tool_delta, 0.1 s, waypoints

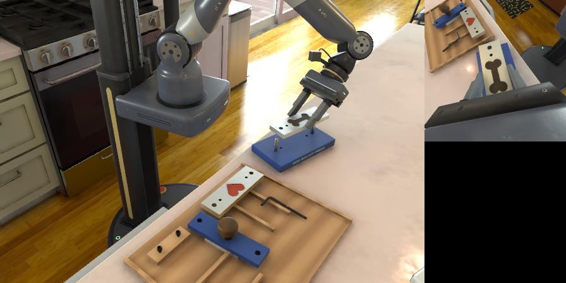R 230 519 813, -58 71 -40, -57 0 82, 52. Base. Camera 609, 0 59 81, 100 0 0

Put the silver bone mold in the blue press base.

R509497510500500499490 B500500500
